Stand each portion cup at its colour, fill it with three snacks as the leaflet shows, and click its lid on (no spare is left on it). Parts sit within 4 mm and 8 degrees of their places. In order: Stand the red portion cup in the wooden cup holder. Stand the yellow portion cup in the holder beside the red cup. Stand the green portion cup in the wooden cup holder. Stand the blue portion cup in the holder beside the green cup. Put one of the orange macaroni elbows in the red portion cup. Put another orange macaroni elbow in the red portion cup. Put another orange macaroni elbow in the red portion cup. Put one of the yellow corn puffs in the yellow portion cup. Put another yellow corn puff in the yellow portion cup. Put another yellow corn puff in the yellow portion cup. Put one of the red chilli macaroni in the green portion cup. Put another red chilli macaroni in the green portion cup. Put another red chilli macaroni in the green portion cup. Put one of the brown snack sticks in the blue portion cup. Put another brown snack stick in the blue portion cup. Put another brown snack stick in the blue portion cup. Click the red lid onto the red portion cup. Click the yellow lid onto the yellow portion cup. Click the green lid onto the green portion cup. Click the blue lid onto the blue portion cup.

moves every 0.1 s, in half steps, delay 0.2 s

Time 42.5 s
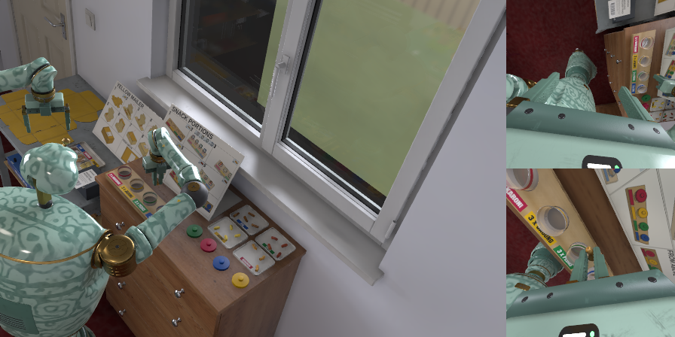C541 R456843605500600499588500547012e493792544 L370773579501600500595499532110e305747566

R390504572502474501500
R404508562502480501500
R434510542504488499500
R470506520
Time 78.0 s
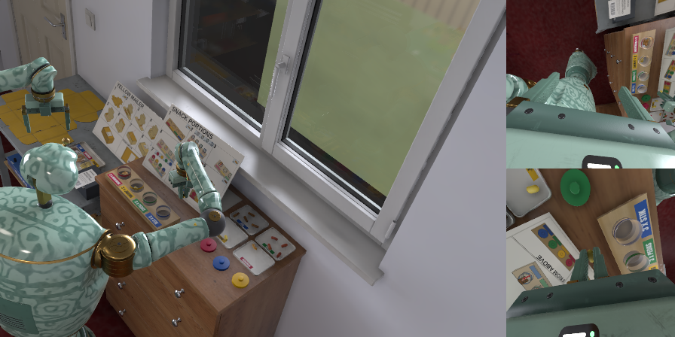C541 R482843590500600500413500450011e513805524 L370773579501600500595499532110e305747566

R376500555500480500500
R376502555500480502500
R387504550502482501500
R401508542502486501500
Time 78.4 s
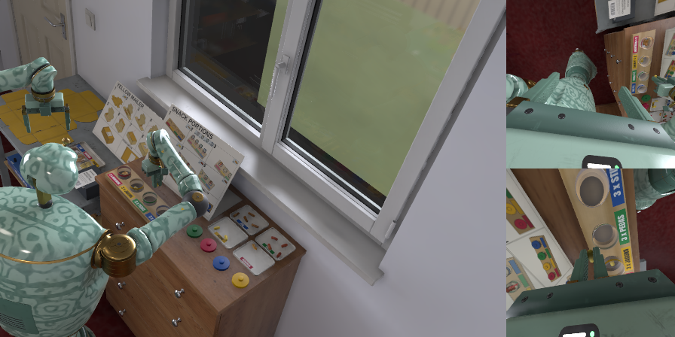C541 R453843603500600499423499437011e493803546 L370773579501600500595499532110e305747566

R433508530
R471504514
hold
hold
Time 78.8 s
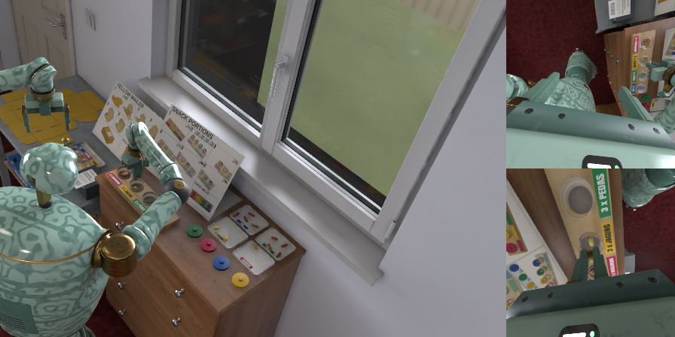C541 R438844609500600499427499432011e481803552 L369773579501600500595499532110e305747566

hold
hold
R500526500e500526500
R502554501
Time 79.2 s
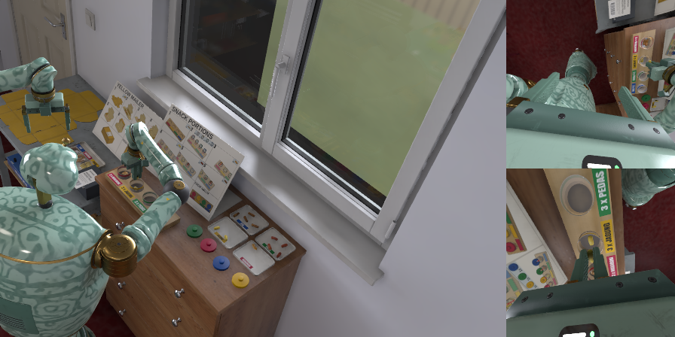C541 R438844609500600500427500432011e481804553 L370773579501600500595499532110e305747566

R504564501500498500500
R504552501
R502530500
hold
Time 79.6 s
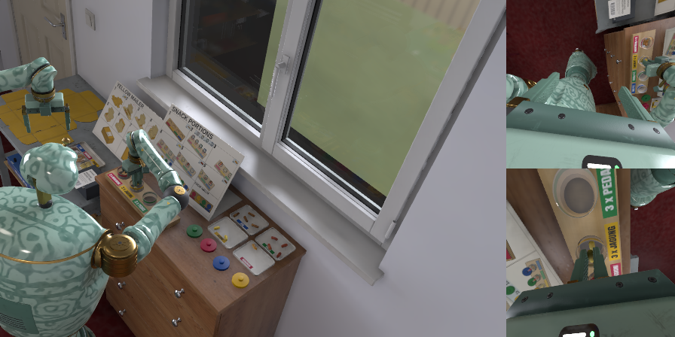C541 R439855610500600500427500431011e481810552 L370773579501600500595499532110e305747566

hold
hold
R500498498500500500504
hold
R500490498
